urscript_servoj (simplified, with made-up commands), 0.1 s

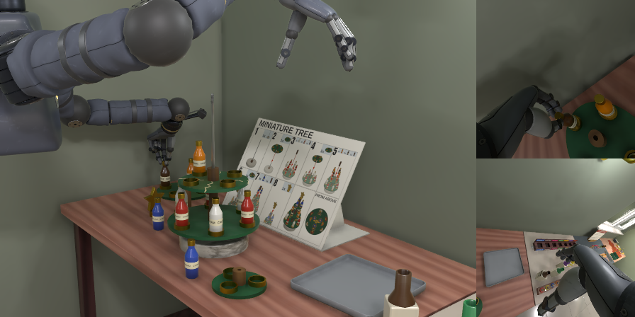R joints 114 60 -85 99 -108 97 -120, 554 -356 1295, 0 0 -100, 90 -44 0, 96, tips 15 -12 123, 21 106 124, 4 106 125, -13 107 122, -28 104 102. L joints 31 44 -25 70 12 -102 103, 500 560 884, -3 3 -100, 26 -97 -4, 9, tips 15 -35 124, 24 -60 125, 6 -58 125, -10 -43 55, -22 -42 51. Torso joints 789. Base. Camera 34 -1324 1409, 35 90 -26, 93 -36 0
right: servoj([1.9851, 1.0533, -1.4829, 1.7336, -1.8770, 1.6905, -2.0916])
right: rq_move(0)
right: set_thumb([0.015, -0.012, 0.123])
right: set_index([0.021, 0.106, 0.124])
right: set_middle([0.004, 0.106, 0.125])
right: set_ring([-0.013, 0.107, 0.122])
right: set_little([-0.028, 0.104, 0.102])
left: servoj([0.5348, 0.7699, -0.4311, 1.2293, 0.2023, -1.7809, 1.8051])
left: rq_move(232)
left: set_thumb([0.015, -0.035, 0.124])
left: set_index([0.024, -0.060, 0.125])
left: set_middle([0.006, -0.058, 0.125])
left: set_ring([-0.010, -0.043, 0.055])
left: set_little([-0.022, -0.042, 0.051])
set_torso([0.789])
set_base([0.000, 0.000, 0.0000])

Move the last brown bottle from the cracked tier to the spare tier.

right: servoj([1.9847, 1.0531, -1.4832, 1.7327, -1.8771, 1.6901, -2.0920])
left: servoj([0.5337, 0.7656, -0.4323, 1.2208, 0.1991, -1.7724, 1.8071])
left: rq_move(255)
left: set_thumb([0.017, -0.048, 0.120])
left: set_index([0.022, -0.052, 0.123])
left: set_middle([0.006, -0.053, 0.122])
left: set_ring([-0.011, -0.043, 0.055])
